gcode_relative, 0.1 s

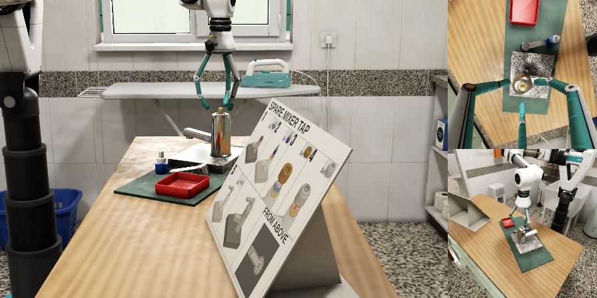R 574 -7 179, 0 0 -100, -67 74 0, 61, tips 0 -37 200, 32 18 200, -32 18 199. Camera 656 -1568 484, -5 96 -27, 100 5 0

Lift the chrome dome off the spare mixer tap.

G91 G1 X0.2 Y0.2 Z-9.4 A0.0 B0.0 C0.0 S68.2
